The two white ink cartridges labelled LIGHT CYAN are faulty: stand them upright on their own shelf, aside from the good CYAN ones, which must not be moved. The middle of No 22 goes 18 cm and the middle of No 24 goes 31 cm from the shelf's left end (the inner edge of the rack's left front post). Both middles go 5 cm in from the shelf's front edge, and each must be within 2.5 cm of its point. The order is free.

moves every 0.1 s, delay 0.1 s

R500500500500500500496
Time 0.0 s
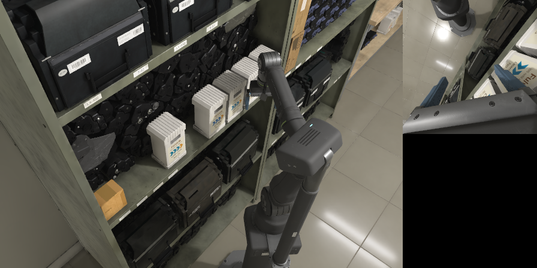C548 R562763517500600500400500495110

R500494499500499499500
R499486498501496497488
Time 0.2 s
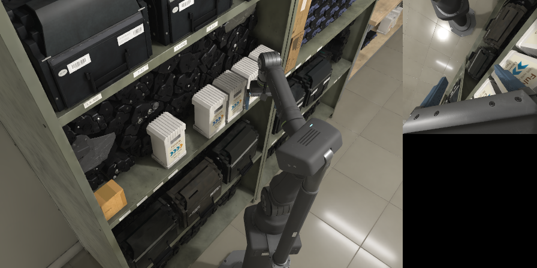C548 R562763517500600500400500495110

R496476496502493494500
R492466494503490491484
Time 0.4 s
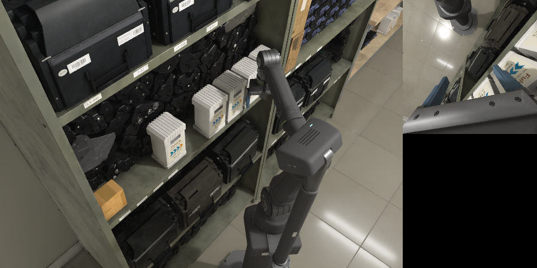C548 R562759517503600501400503491098

R487464492505488489500
R482469492506487489490
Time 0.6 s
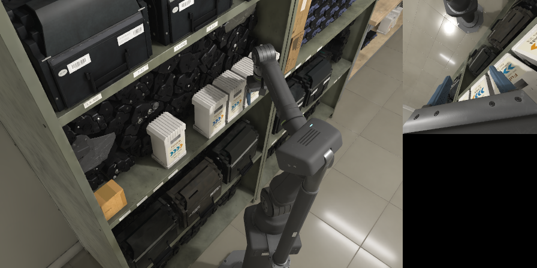C548 R560751515511599504402511483088

R478475490507486489500
R477481489508486490491
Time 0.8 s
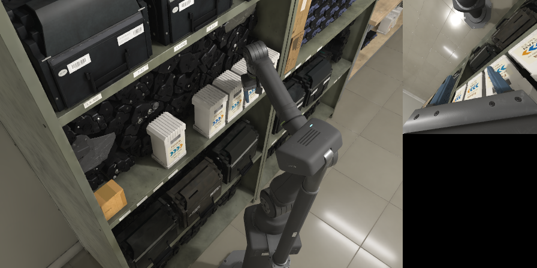C548 R557745514516598509405518476078

R478486487510487491500
R478491485510487492490
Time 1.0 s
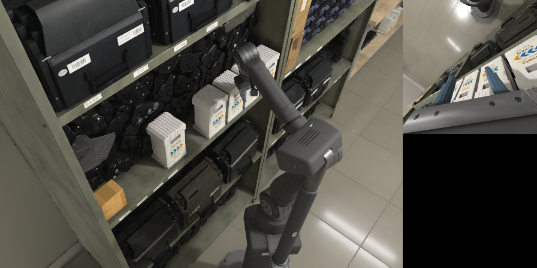C548 R550740511524595520411530466069

R478494483511486492500
R479495484511486493490
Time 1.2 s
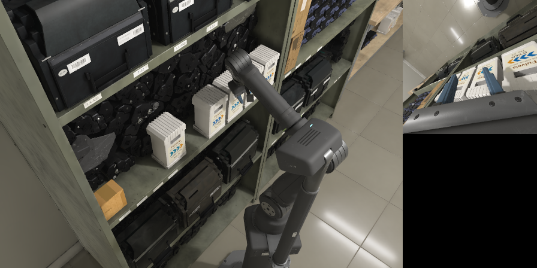C548 R545739507528591530417538460059

R478496483511486494500
R478498483510487494497
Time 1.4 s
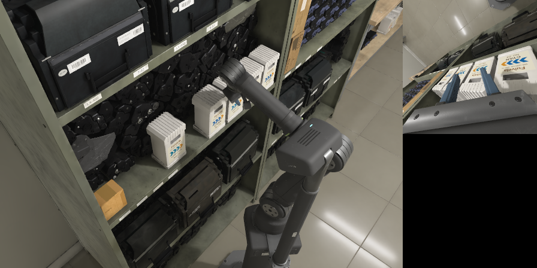C548 R542738504529588539422545456049

R478499482511486494500
R479499482511486495500
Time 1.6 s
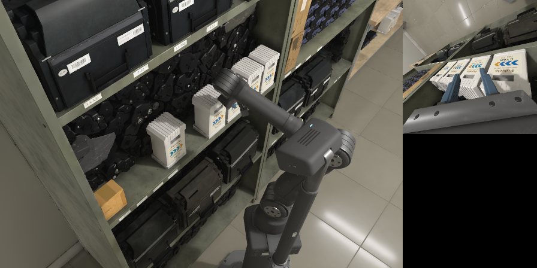C548 R537737501529583549429553453046

R478499481511486495500
R477500482511486495500
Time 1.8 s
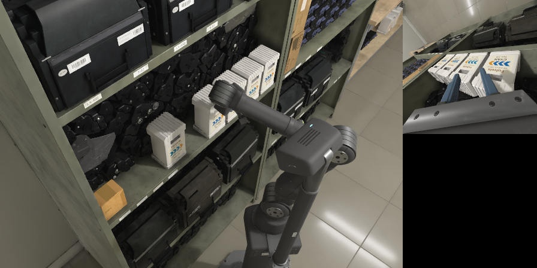C548 R532737497526577559437560450046

R477501482511486495500
R478501482511486495500
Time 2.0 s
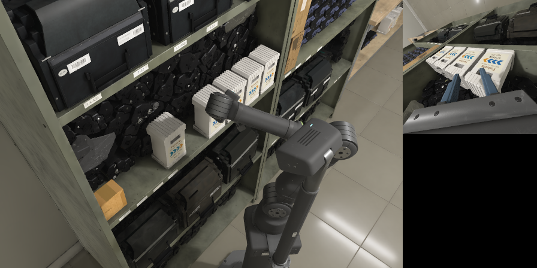C548 R526737492521568570447568450046

R478502482512486496500
R478502482512487496500
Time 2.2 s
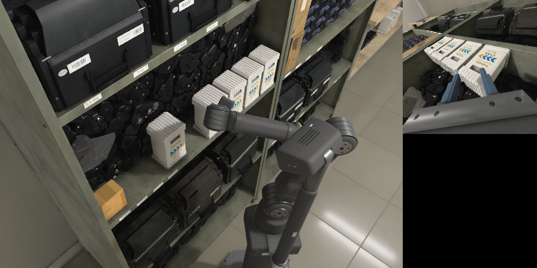C548 R522737488517563576454573450046

R477502481512487495500
R476502481512486495500
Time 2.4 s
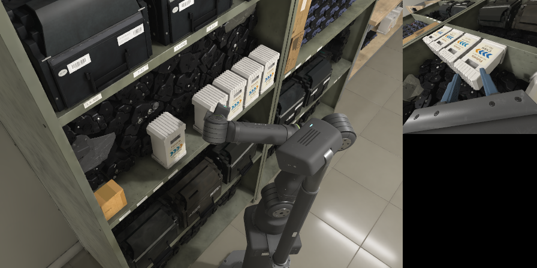C548 R517737484511555583461579453046

R477502481511486496500
R476502481512486496500
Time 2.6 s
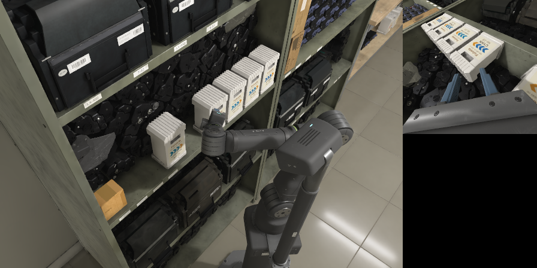C548 R512738480504546589469585457046

R476502481512487496500
R475503479512486496500
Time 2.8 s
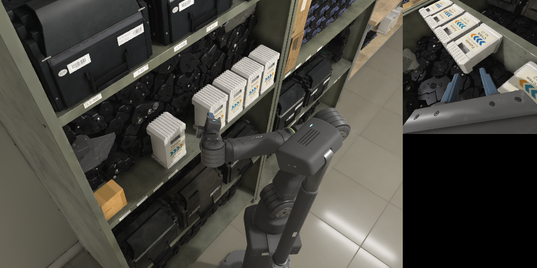C548 R507738476496538592476589462046

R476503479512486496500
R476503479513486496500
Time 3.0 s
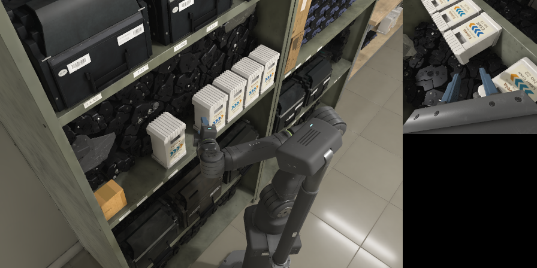C548 R501738471487530595482593468046

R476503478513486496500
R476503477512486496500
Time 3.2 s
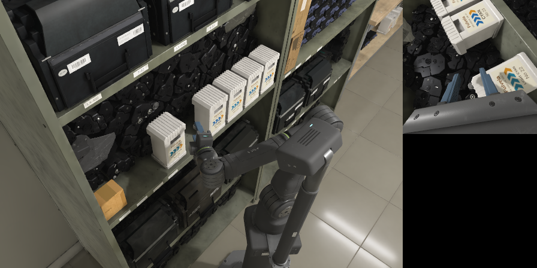C548 R494739465475518595490597478046

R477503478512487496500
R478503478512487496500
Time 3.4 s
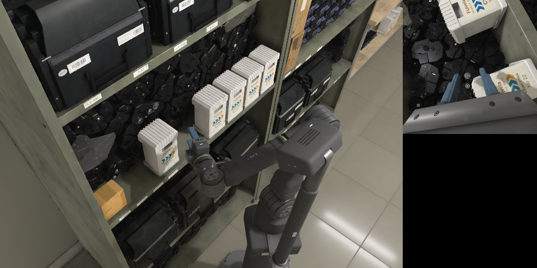C548 R489740460466511593495599487046

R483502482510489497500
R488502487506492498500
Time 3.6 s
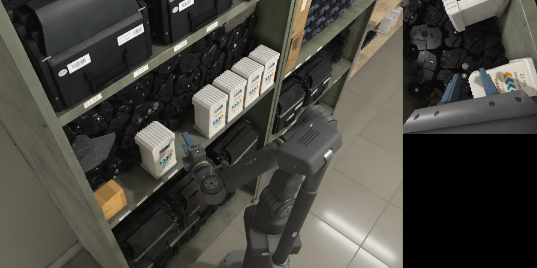C548 R485740456458504591498600495046

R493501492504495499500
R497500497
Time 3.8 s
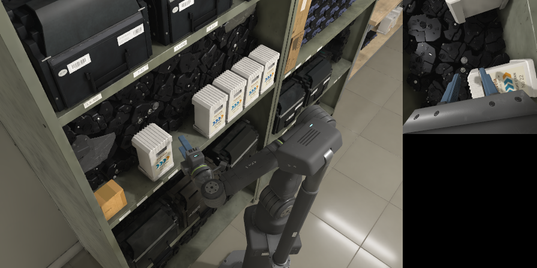C548 R483741454454501589500600499046

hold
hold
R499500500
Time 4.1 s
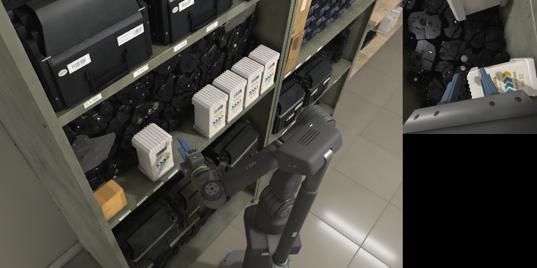C548 R482741453452500588500600500046

R494500498
R488501494500501500500
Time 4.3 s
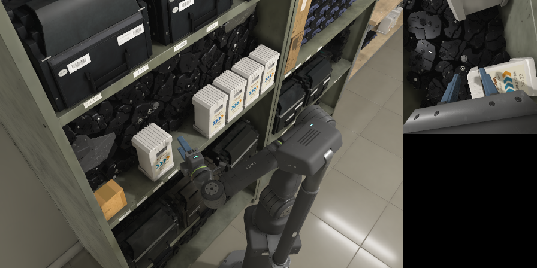C548 R481741453452500588500600500046

R480501491
R474502489500501500500
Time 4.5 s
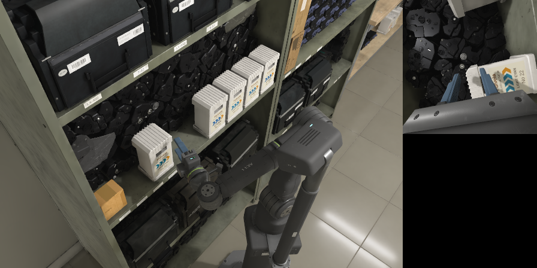C548 R479741452453500588500600500046

R474502489
R478501491
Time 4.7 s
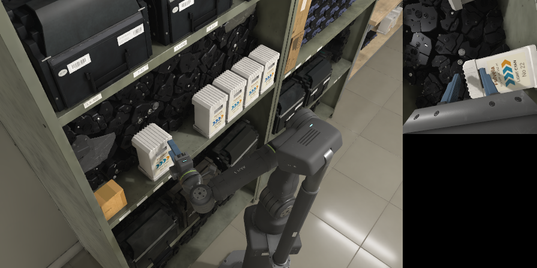C548 R474741449454500589500600500046

R484500499500500500500
R489500506
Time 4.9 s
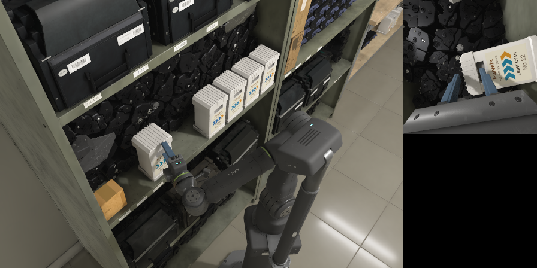C548 R468742447454500589500600500046

R493500510
R494500511
